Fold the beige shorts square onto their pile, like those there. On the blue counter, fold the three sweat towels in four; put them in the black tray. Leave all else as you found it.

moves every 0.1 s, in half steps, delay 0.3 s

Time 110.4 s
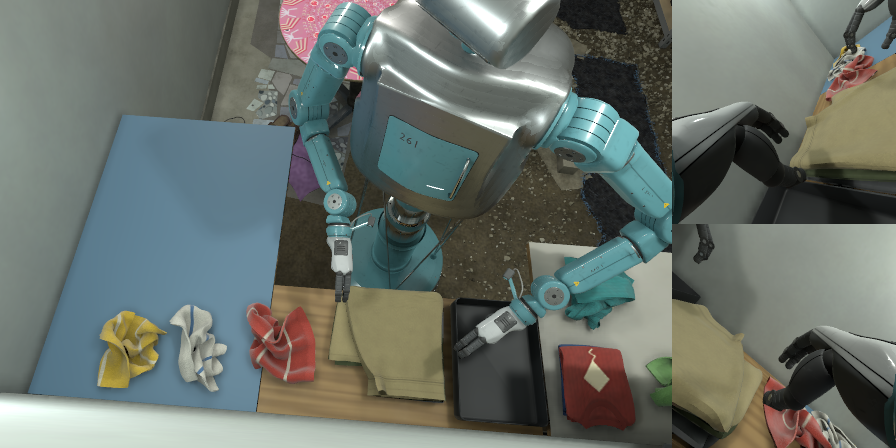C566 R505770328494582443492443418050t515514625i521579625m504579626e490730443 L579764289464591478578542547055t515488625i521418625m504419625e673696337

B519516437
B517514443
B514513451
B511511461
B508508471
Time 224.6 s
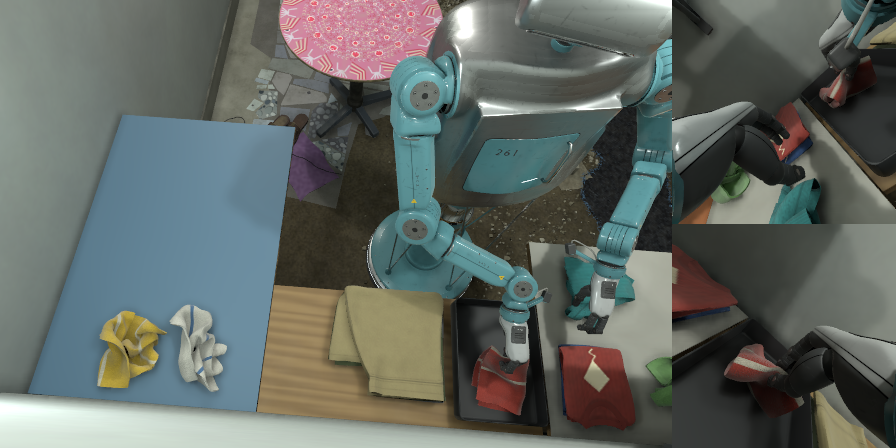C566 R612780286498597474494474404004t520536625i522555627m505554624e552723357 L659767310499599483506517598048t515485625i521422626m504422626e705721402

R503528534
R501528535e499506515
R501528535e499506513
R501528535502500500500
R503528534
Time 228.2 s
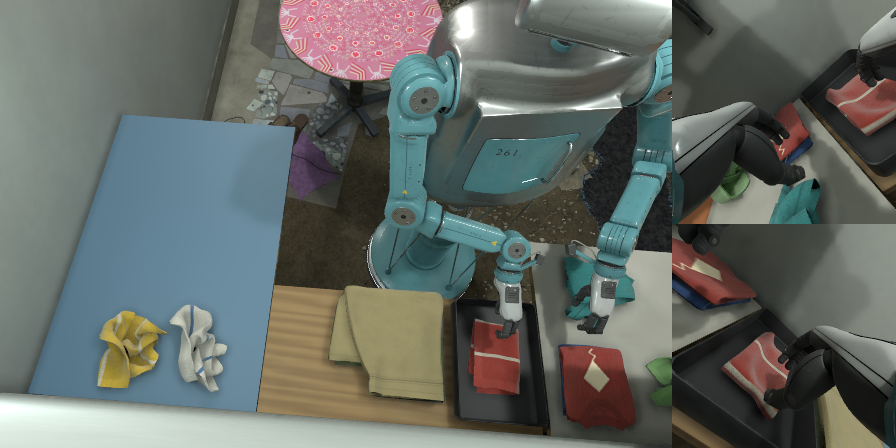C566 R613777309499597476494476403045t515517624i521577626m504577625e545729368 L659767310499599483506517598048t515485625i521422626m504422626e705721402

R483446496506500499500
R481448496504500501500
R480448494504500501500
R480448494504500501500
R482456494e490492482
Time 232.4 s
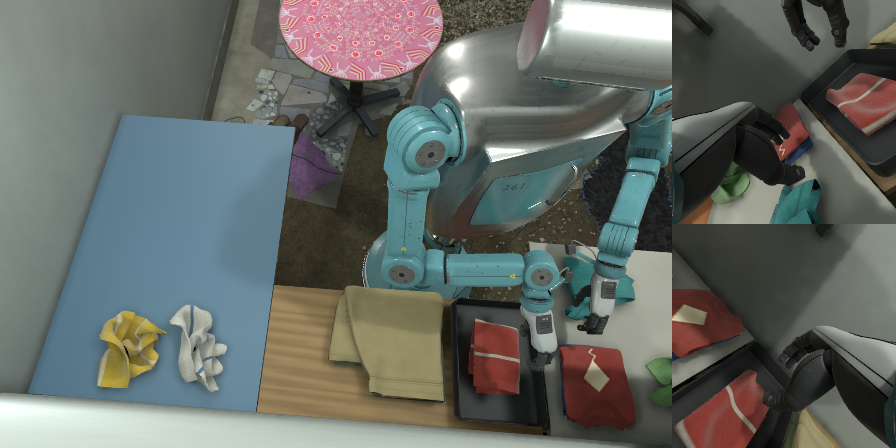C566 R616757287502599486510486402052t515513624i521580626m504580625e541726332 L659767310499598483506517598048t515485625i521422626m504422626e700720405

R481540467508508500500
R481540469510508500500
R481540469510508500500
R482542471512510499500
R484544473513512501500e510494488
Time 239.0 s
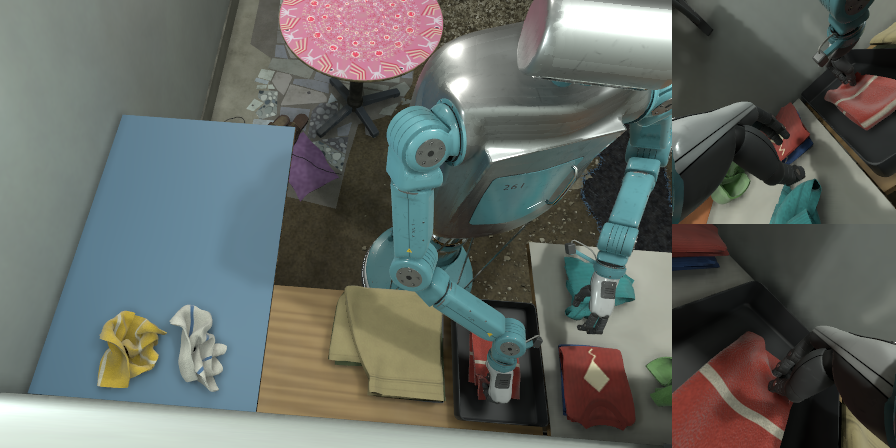C566 R606796270501600507494507400000t516531625i521545624m505546624e547725329 L659767310499598483506517598048t515485625i521422626m504422626e700720405

R498506500
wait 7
R500500502
R499498504
R500494508
R501488512
R501482514
R501482512
R500486508
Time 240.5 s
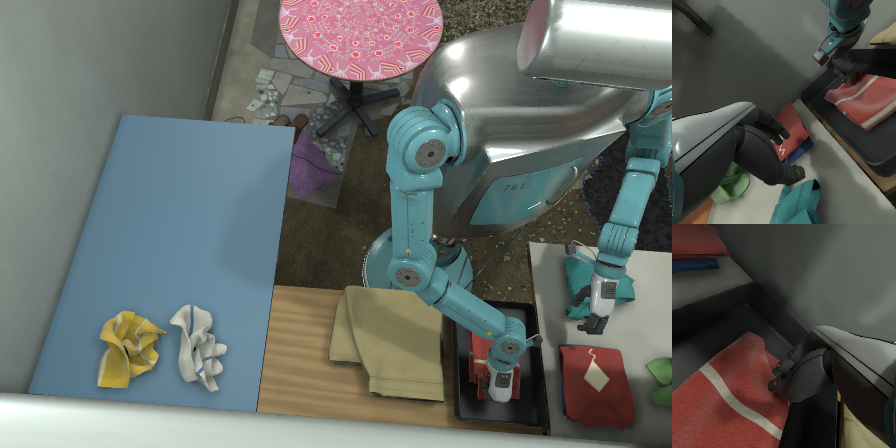C566 R605795271500600507494507400000t516531625i521545624m505546625e546725330 L659767310499598483506517598048t515485625i521422626m504422626e700720405

R499490504
R500494502
hold
hold
R500506492502502500500
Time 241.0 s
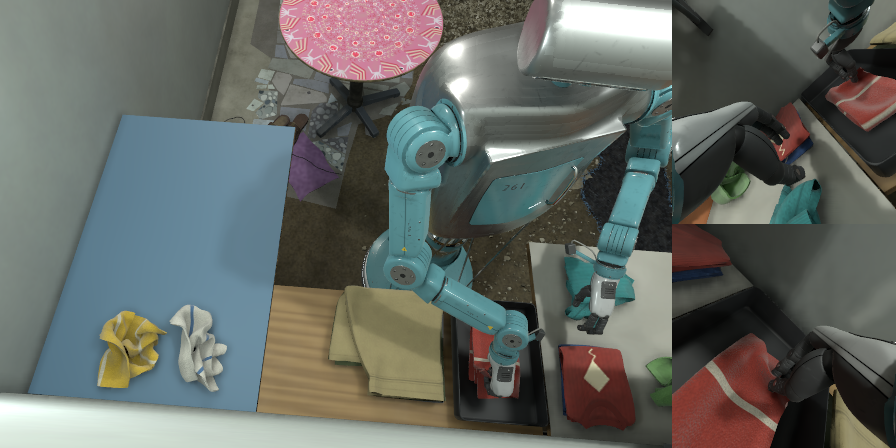C566 R605791273500600507494507400000t516531625i521546624m505546625e544726331 L659767310499598483506517598048t515485625i521422626m504422626e700720405

R499510484506502501500
R500512480508500500500
R500512482506500499500
R499508488504500499500
hold
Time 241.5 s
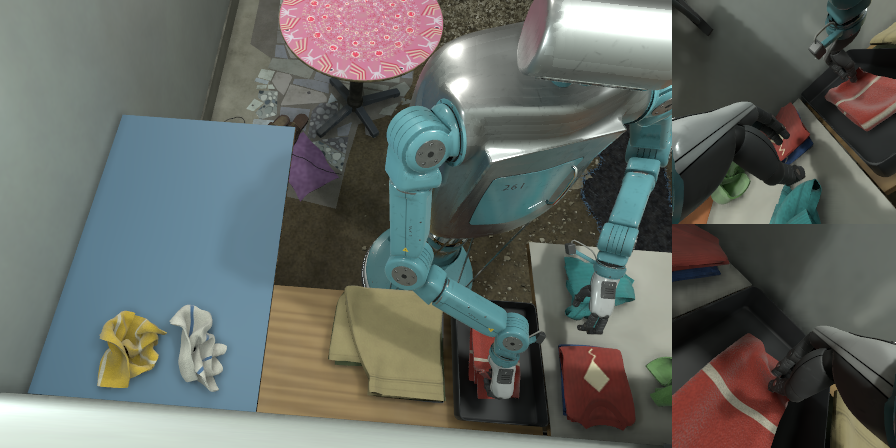C566 R605792271500600510493510401000t516531625i521545624m505546625e546725329 L659767310499598483506517598048t515485625i521422626m504422626e700720405

hold
hold
R500500498t502529489i498486493m500495496
R499500496502500500500t501512496i500506501m499510500
R501500494504500499500t500492500i500525502m500525502
R501500494t500483500i501529502m500529502
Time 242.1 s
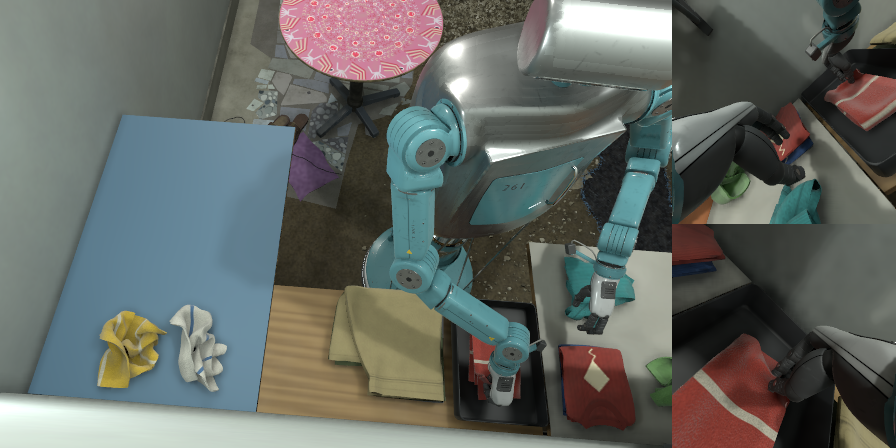C566 R605794270501599512493512401000t516531625i521546624m504546625e548724328 L659767310499598483506517598048t515485625i521422626m504422626e700720405

R501500494504500499500t500478500i500524499m501521500
R499502494t500487500i500514499m500512499
Rt500496500
R499502496i500502500
R501504496
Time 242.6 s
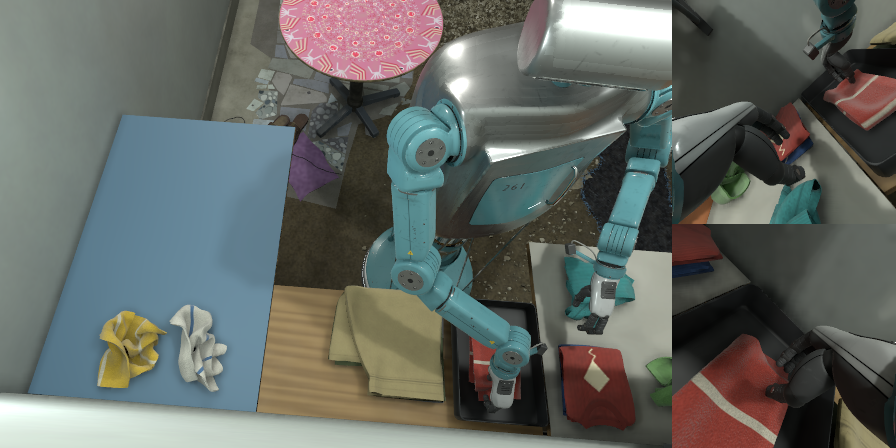C566 R605794268501599515493515401043t515516624i521575626m504575625e549723327 L659767310499598483506517598048t515485625i521422626m504422626e700720405

hold
R500504498
R500504498
hold
hold
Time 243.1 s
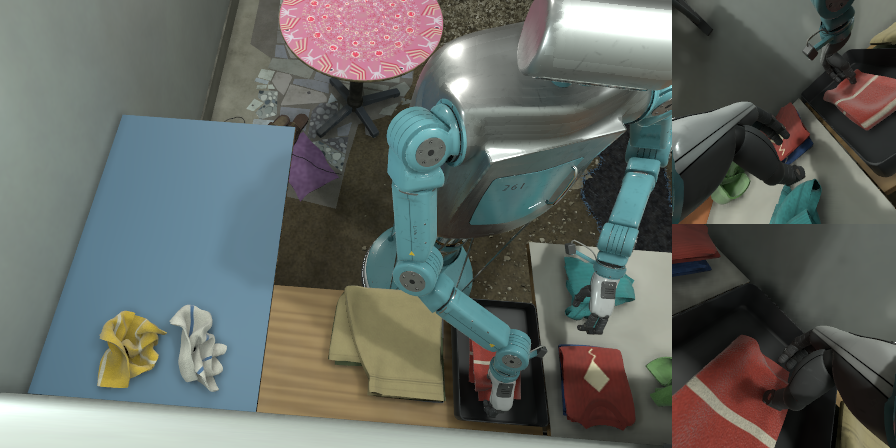C566 R605795267501599515494515401048t515515624i521578625m504578625e549723326 L659767310499598483506517598048t515485625i521422626m504422626e700720405

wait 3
R500502500
R500504500
R500504500
R500504500
R500504500
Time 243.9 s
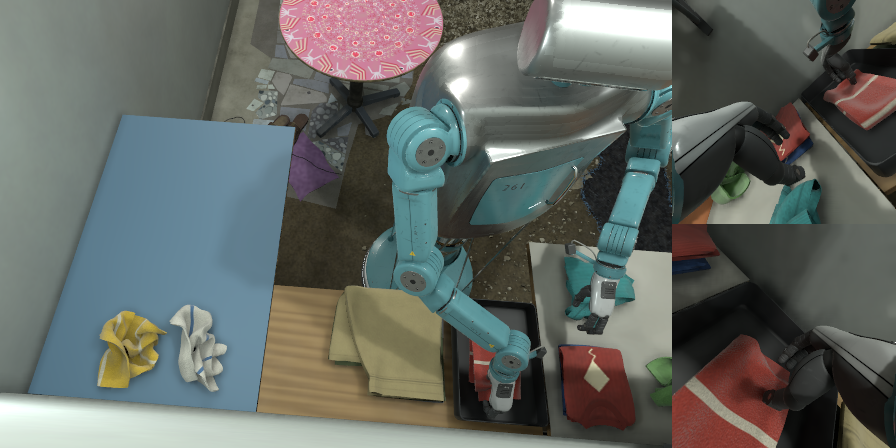C566 R605796267501599515493515401049t515515624i521578625m504578625e550723326 L659767310499598483506517598048t515485625i521422626m504422626e700720405

R500504500t499501500
R498504500
R498504502
R498506502
hold
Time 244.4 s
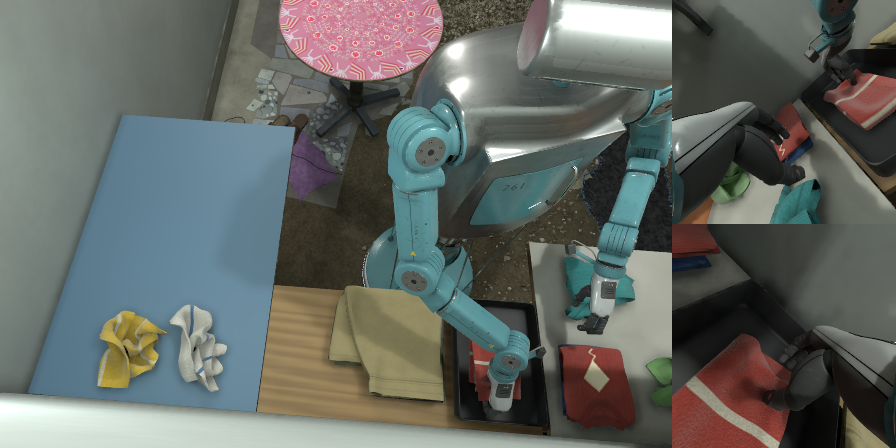C566 R605796267501599515494515401049t515515624i521578625m504578625e550723326 L659767310499598483506517598048t515485625i521422626m504422626e700720405

R500504500
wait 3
R498504500m501500501
R498506500
hold
R500506502t499501500
Rm500501500
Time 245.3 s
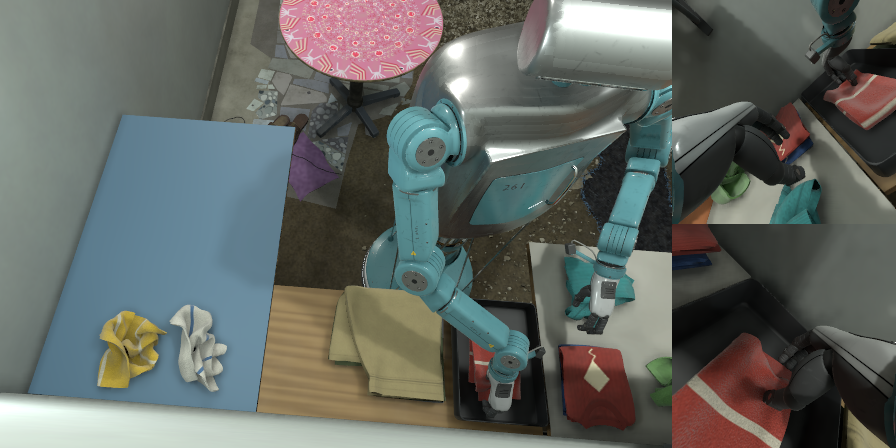C566 R605797267501599515493515401048t515515624i521578625m504578625e550723326 L659767310499598483506517598048t515485625i521422626m504422626e700720405

hold
R498506500t500501500
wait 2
Rt500505500i500495500m499495500
R498508502
Ri500495500m500495500
Rt501505500i500495500m500495500
Ri500495500m500495500
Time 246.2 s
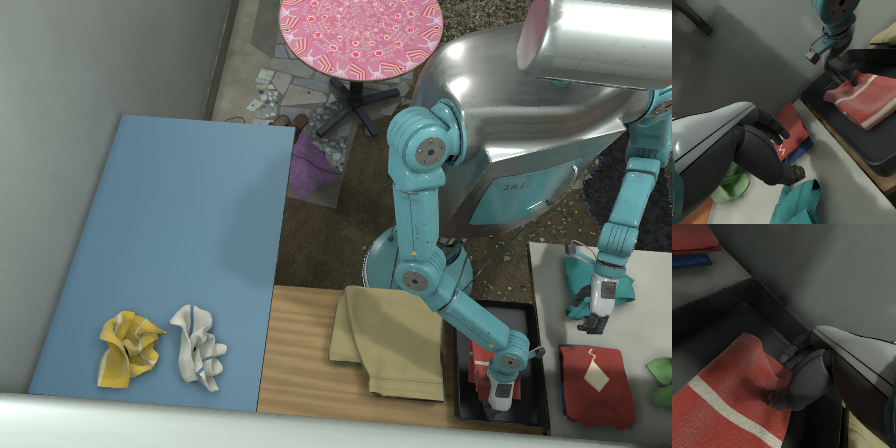C566 R606797267501599515493515401045t515516624i521576625m504576625e551723326 L659767310499598483506517598048t515485625i521422626m504422626e700720405

Rt501505500i500495500m500495500
Rt501501500i500495500m500495500
Ri500495500m500495500
Ri500495500m500495500
R498508500i500495500m500495500
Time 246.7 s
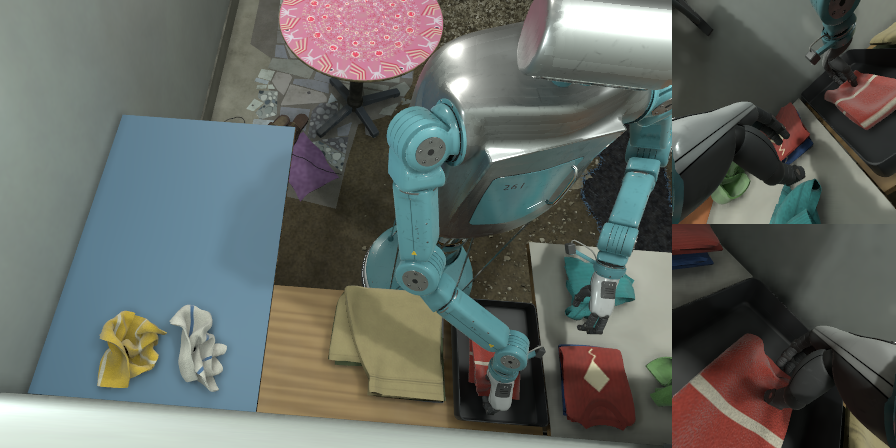C566 R606797268501599516494516401037t514517625i521569625m504569625e551723326 L659767310499598483506517598048t515485625i521422626m504422626e700720405

Ri500495500m500494500
Ri500494500m500494500
Ri500494500m500494500
Ri500494500m500494500
Ri500494500m500494500
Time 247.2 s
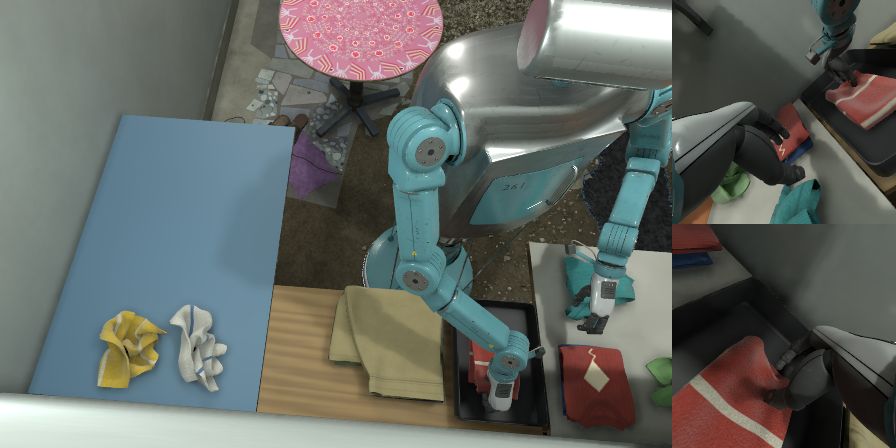C566 R606797267501599516494516401030t514516624i521561626m504560626e551722326 L659767310499598483506517598048t515485625i521422626m504422626e700720405

Ri500493500m500494500
Ri500493499m500493499
Ri500492498m500493499
Rt501511499i499494498m500497498
Rt502524496i498488495m501495497
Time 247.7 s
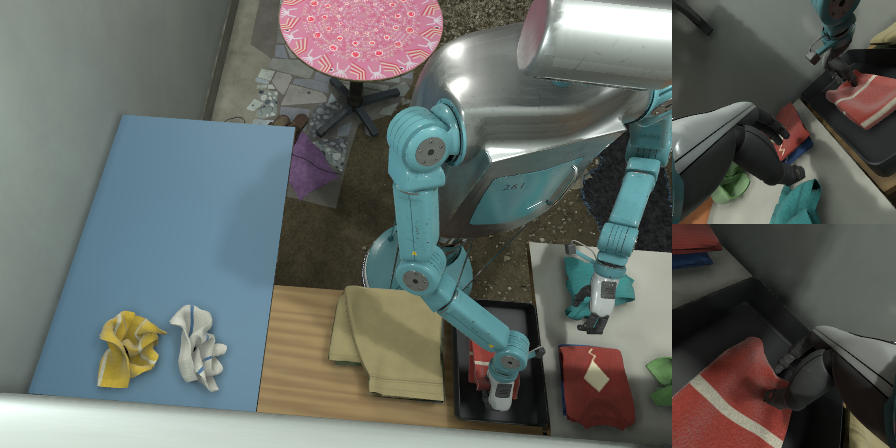C566 R606797267501599516494516401022t514516624i521554626m504553626e551722326 L659767310499598483506517598048t515485625i521422626m504422626e700720405

Rt503534491i498483492m501492495
Rt504534490i498483491m501491495
Rt504531490i499484492m500491496
Rm500490496
Rt504532489i498485491
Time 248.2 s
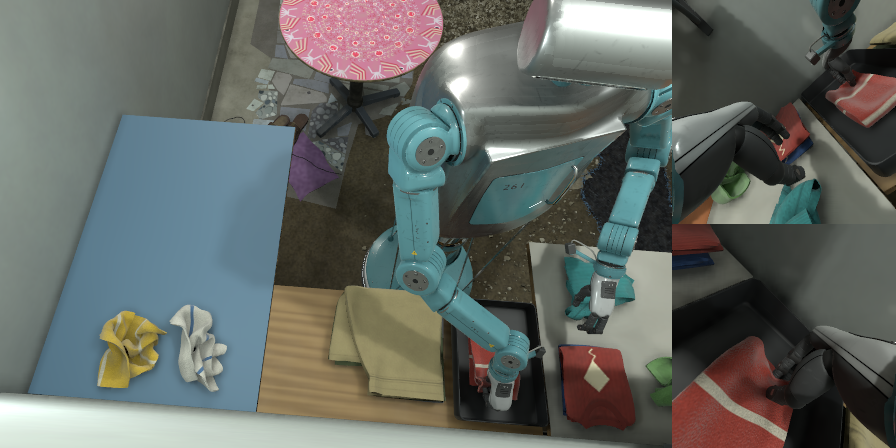C566 R606797268502599516494516401006t514524624i520544623m505547624e551722326 L659767310499598483506517598048t515485625i521422626m504422626e700720405

hold
Rt504533489
R494508499t504533489i498485492m500490494
hold
hold
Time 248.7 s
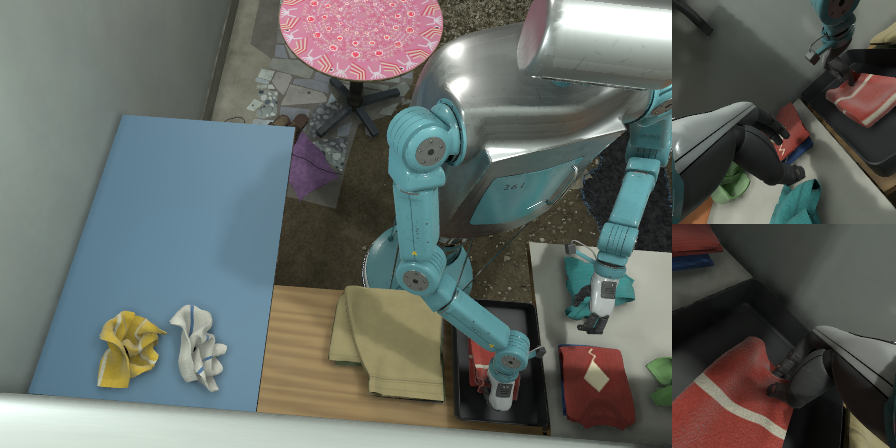C566 R606797267502599516494516401005t514524624i520543623m505546625e551722326 L659767310499598483506517598048t515485625i521422626m504422626e700720405

Rt504534488
hold
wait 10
R497498503
R495496505
R496492509498498502500
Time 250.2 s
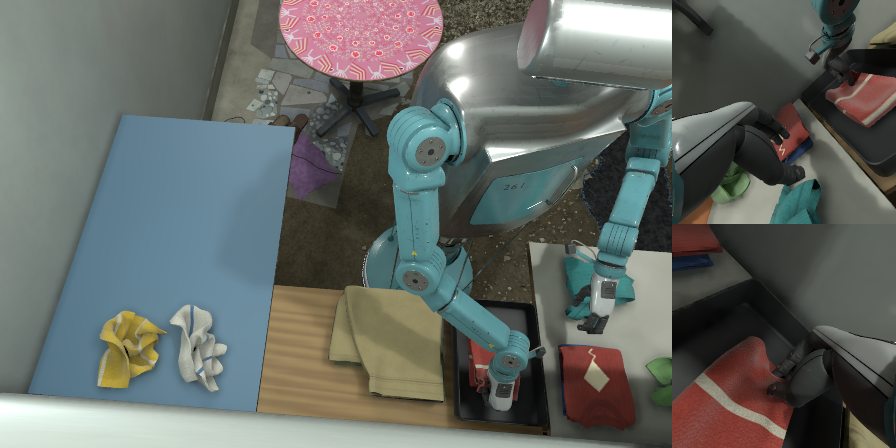C566 R606797267502599516494516401004t514525624i520543623m503546625e551722326 L659767310499598483506517598048t515485625i521422626m504422626e700720405

R497484515
R500480518
R500480520
R500480520
R501480522
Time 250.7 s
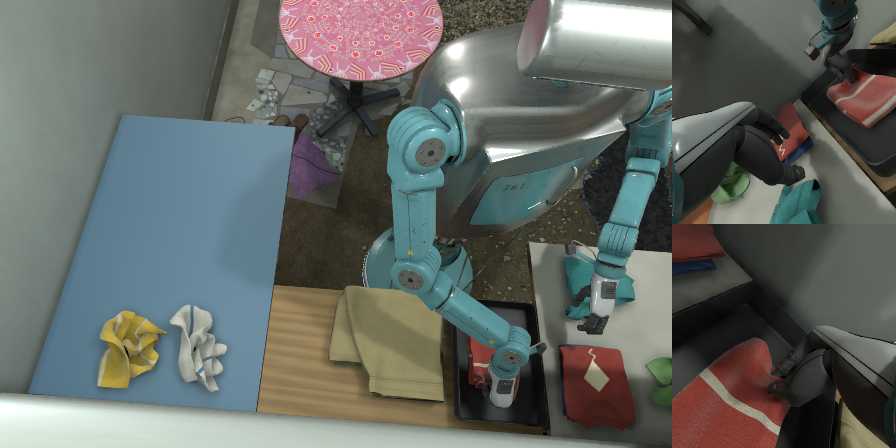C566 R605793270501599515494515401003t514527624i520543623m503546625e547724328 L659767310499598483506517598048t515485625i521422626m504422626e700720405

R503480522498500500500
R503482522
R501482522
R501482522
R502484518
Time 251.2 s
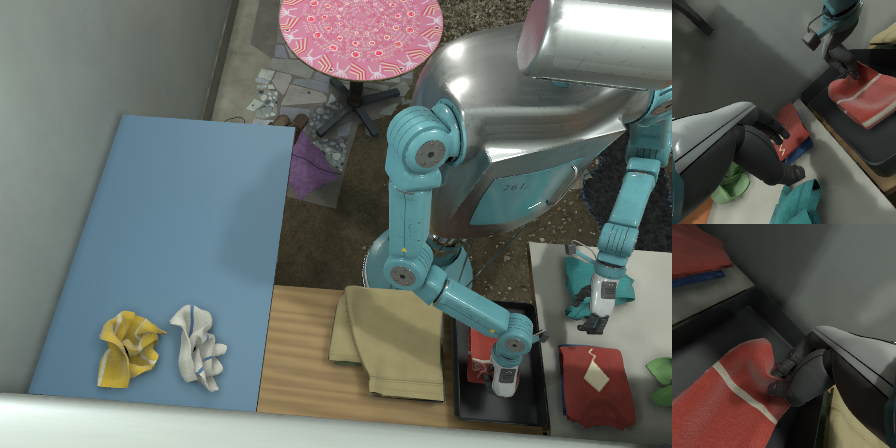C566 R606788276500599514494514401003t514527624i520543623m503546625e544726331 L659767310499598483506517598048t515485625i521422626m504422626e700720405

R501490514
hold
hold
hold
R502498500
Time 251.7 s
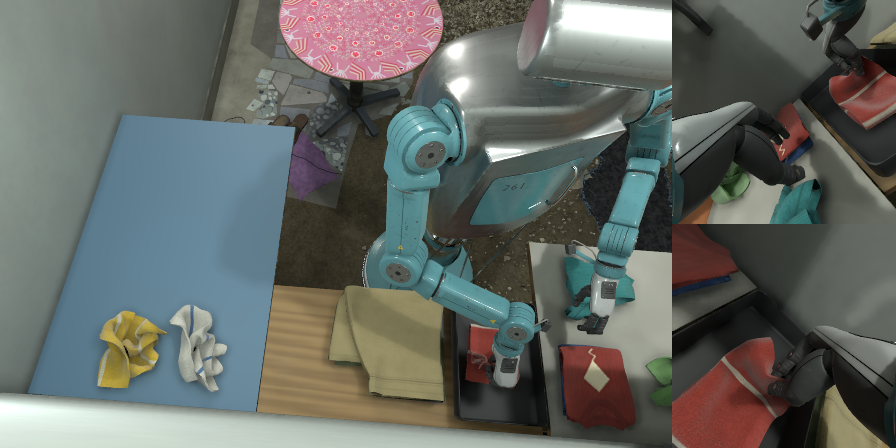C566 R606785280500599514494514401003t514527624i520543623m503546625e542727333 L659767310499598483506517598048t515485625i521422626m504422626e700720405

R501494504
R502486510
R501480516498502500500
R502476520
R503474522
R503472522498502500500
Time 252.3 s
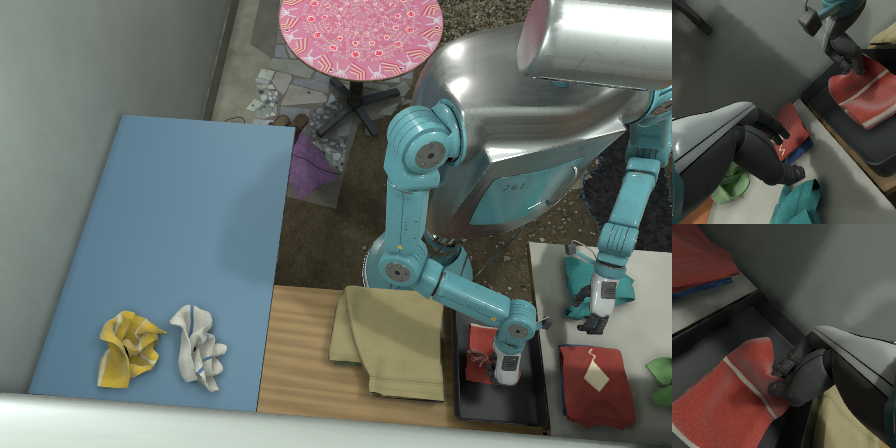C566 R606782282500599513494513401003t514527624i520543623m503546625e542727333 L659767310499598483506517598048t515485625i521422626m504422626e700720405

R501472522e493502504
R501474524e492500502
R501474524498500500500
R503474524
R503476526498502500500
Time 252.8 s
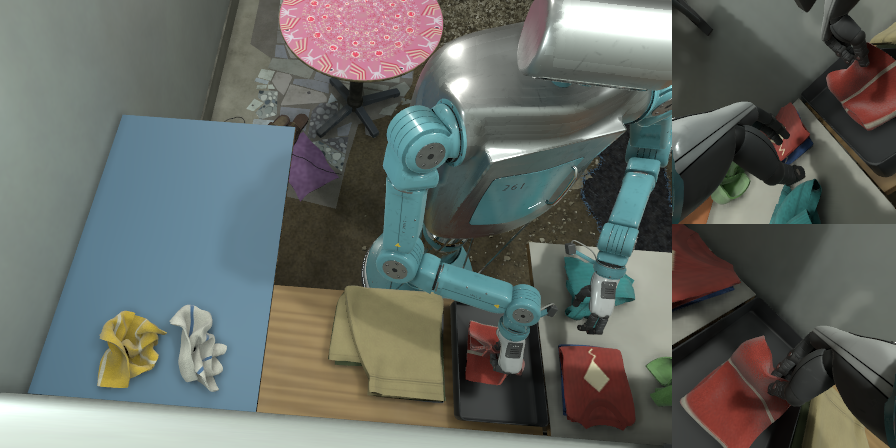C566 R607775288501599512493512401003t514527624i521543623m503546625e540728335 L659767310499598483506517598048t515485625i521422626m504422626e700720405

R503476526
R502476526498502500500
R502476526
R502476528496500501500
R502478528496500501500
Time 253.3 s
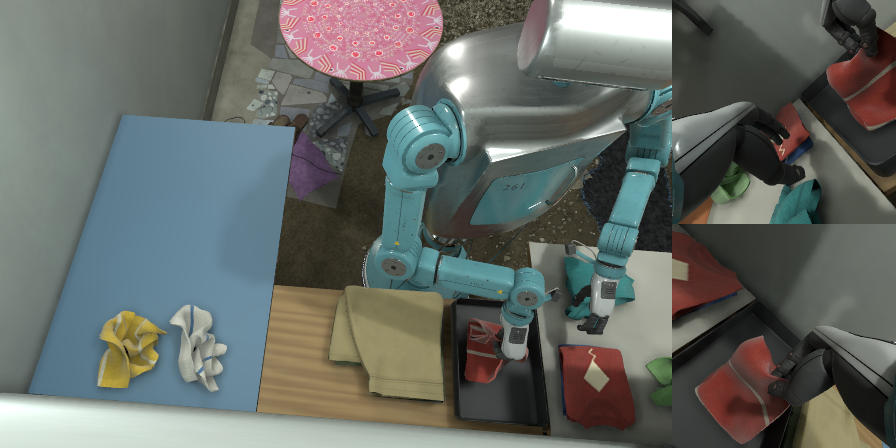C566 R607768294501600510491510401003t514527624i521543623m503546625e540729338 L659767310499598483506517598048t515485625i521422626m504422626e700720405

R502480530496502501500
R500480529
R501484522498502500500
R500488518498500500500
R500494510498500500500
